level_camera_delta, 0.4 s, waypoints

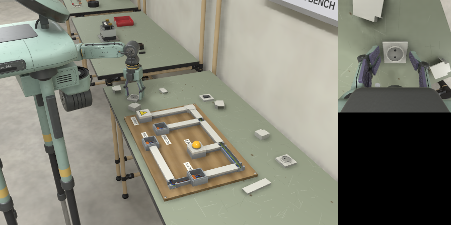R -179 848 1589, 0 100 0, -94 0 33, 70. Base. Camera 876, 0 52 86, 100 0 0

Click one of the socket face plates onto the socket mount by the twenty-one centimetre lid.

R500508500500500499478 B500500500
